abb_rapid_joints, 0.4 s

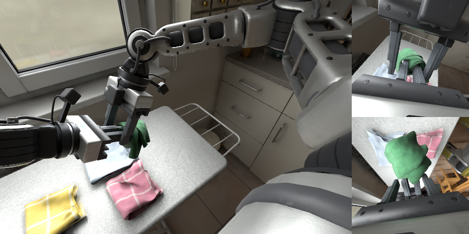R joints 103 50 -108 108 -59 57 -53, 413 -101 1050, -7 53 -84, -99 -16 -2, 60. L joints 105 17 -125 105 36 2 63, 415 -120 1034, 11 -84 -53, -99 -15 3, 13. Torso joints 477. Base. Head -37 43. Camera 106 -50 1355, 58 -44 -68, -60 -80 0
T_ROB_R: MoveAbsJ [103.1,49.8,-107.5,107.8,-59.3,57.3,-52.9], vmax, fine, tool0;
T_ROB_R: g_MoveTo 60.2;
T_ROB_L: MoveAbsJ [105.4,17.0,-125.0,104.7,36.1,1.6,63.0], vmax, fine, tool0;
T_ROB_L: g_MoveTo 13.3;
Set_torso [476.8];
Set_base [0.0,0.0,0.0];
Set_head [-37.2,43.0];

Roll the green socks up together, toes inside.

T_ROB_R: MoveAbsJ [105.5,51.5,-105.6,107.4,-57.0,61.4,-53.3], vmax, fine, tool0;
T_ROB_R: g_MoveTo 67.2;
